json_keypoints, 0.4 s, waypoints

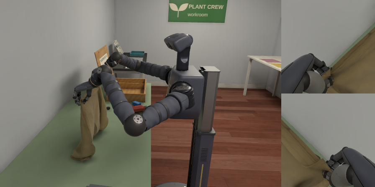R 583 -122 1150, 17 4 -99, 97 19 17, 0, tips 19 45 122, 22 59 126, 4 52 125, -13 49 122, -28 51 110. L 588 204 1150, 16 -4 -99, -96 21 -17, 0, tips 18 -44 122, 20 -60 126, 4 -55 124, -13 -52 121, -28 -53 109. Base. Camera 263 1288 1588, 2 -94 -33, -100 -3 2
{"right": {"points": [563.1, -126.4, 1268.7, 573.6, -123.8, 1148.7, 592.9, -119.9, 1152.2], "thumb": [18.8, 44.8, 122.4], "index": [21.5, 59.0, 126.4], "middle": [4.0, 52.4, 124.9], "ring": [-12.8, 49.3, 122.1], "little": [-27.9, 50.7, 109.5]}, "left": {"points": [568.3, 208.7, 1268.7, 578.4, 206.4, 1148.7, 597.6, 202.1, 1152.1], "thumb": [18.4, -43.8, 121.9], "index": [20.1, -60.3, 126.3], "middle": [3.7, -55.4, 124.4], "ring": [-13.0, -51.5, 121.4], "little": [-28.0, -53.0, 109.3]}, "base": [0.0, 0.0, 0.000]}

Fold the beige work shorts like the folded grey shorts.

{"right": {"points": [526.6, -125.9, 1225.7, 530.5, -124.4, 1105.4, 550.0, -120.6, 1107.7], "thumb": [18.4, 63.9, 113.3], "index": [20.0, 41.2, 119.4], "middle": [4.5, 47.1, 122.4], "ring": [-12.8, 49.2, 122.1], "little": [-27.8, 50.7, 109.5]}, "left": {"points": [530.8, 207.0, 1225.7, 534.9, 206.5, 1105.4, 554.8, 202.1, 1107.8], "thumb": [17.6, -60.7, 113.9], "index": [19.9, -43.0, 119.9], "middle": [4.2, -49.9, 121.6], "ring": [-13.0, -52.1, 121.3], "little": [-28.0, -52.9, 109.3]}}
